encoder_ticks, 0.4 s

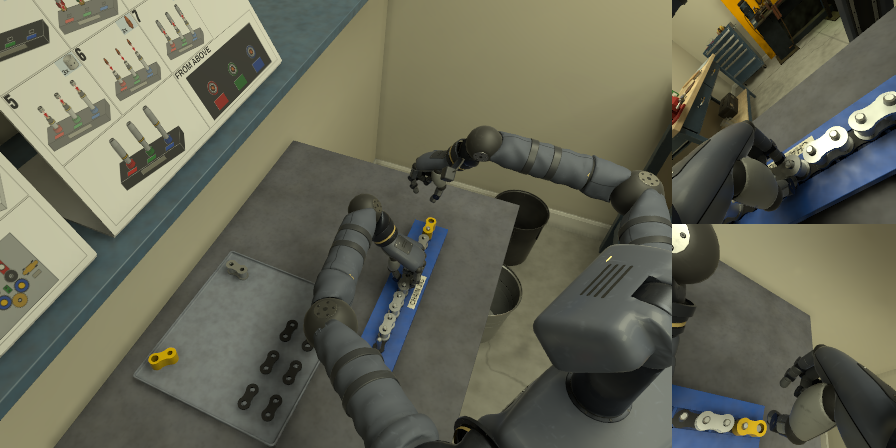R joints 89 47 -82 90 74 -64 26, 640 -210 165, 0 0 -100, 94 34 0, 19, tips 15 24 124, 15 71 125, 7 44 74, -10 40 66, -22 39 60. L joints 78 -2 -83 46 116 -89 -97, 518 -82 37, -2 -5 -100, 79 61 -5, 0, tips 16 -37 123, 16 -56 125, 7 -45 62, -10 -43 56, -22 -42 51. Torso joints 679. Base. Camera -40 450 1056, 58 -35 -74, -51 -86 1
3066,2587,1113,3077,2893,1324,2344,19,15,24,124,15,71,125,7,44,74,-10,40,66,-22,39,60,2932,2028,1098,2574,3369,1034,946,0,16,-37,123,16,-56,125,7,-45,62,-10,-43,56,-22,-42,51,679,0,0,2048

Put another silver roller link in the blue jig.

3066,2587,1113,3077,2893,1324,2344,18,15,23,124,14,70,125,7,44,73,-10,41,66,-21,39,60,2932,2028,1098,2574,3369,1034,947,6,16,-32,124,16,-61,125,7,-45,62,-10,-44,56,-22,-42,51,679,0,0,2048
